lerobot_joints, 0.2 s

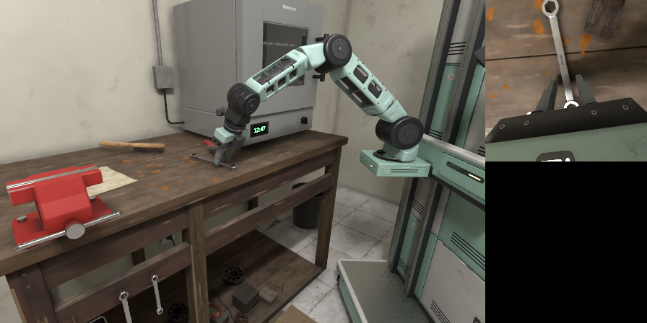R joints -4 43 25 79 -46 55 -98, 854 15 800, 33 -24 -91, -59 -81 0, 38. Torso joints 453. Camera 748 852 1090, 4 -94 -33, -100 -4 0
{"j1.pos": -3.7, "j2.pos": 42.6, "j3.pos": 24.6, "j4.pos": 79.1, "j5.pos": -45.6, "j6.pos": 55.5, "j7.pos": -98.3, "grip.pos": 34, "t1.pos": 452.8}

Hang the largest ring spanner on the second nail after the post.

{"j1.pos": -0.9, "j2.pos": 45.5, "j3.pos": 26.6, "j4.pos": 70.5, "j5.pos": -42.3, "j6.pos": 60.4, "j7.pos": -106.2, "grip.pos": 34, "t1.pos": 452.8}
